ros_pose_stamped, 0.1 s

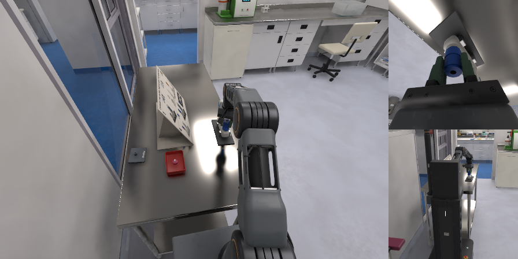R 633 -122 116, 0 -1 -100, 48 88 0, 31. Base. Head -10 45. Camera 20 152 720, 70 -12 -71, -17 -99 0
pose: {position: {x: 0.6328, y: -0.1222, z: 0.1158}, orientation: {x: 0.245, y: 0.969, z: -0.003, w: 0.001}}
gripper: {position: 0.0314}
base: {forward: 0.0000, left: 0.0000, turn_left: 0.000}
head: {pan: -0.173, tilt: 0.786}

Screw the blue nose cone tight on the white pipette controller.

pose: {position: {x: 0.6327, y: -0.1222, z: 0.1158}, orientation: {x: 0.439, y: 0.898, z: -0.003, w: 0.000}}
gripper: {position: 0.0256}
